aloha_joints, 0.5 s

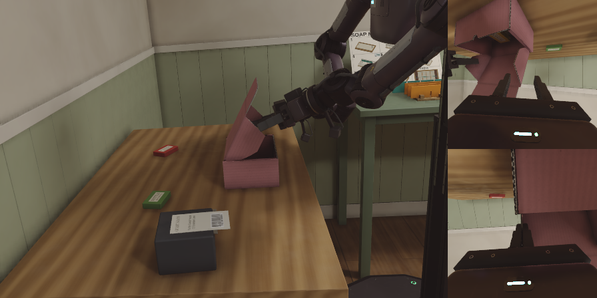R joints 28 34 -103 98 79 -32 31, 471 -96 119, 98 6 -21, -6 100 -4, 2. L joints 47 71 -107 130 34 -29 49, 432 134 183, 79 -40 -46, 47 88 5, 50. Torso joints 830. Base. Camera 471 1202 483, 7 -95 -32, -100 -5 -7
[0.822, 1.240, -1.876, 2.266, 0.591, -0.513, 0.850, 0.45, 0.484, 0.588, -1.789, 1.702, 1.386, -0.553, 0.540, 0.02, 0.830, 0.000, 0.000, 0.000]

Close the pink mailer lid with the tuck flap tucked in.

[1.240, 1.398, -1.601, 2.257, -0.467, -0.157, 1.072, 0.45, 0.485, 0.586, -1.791, 1.694, 1.384, -0.549, 0.543, 0.00, 0.830, 0.000, 0.000, 0.000]
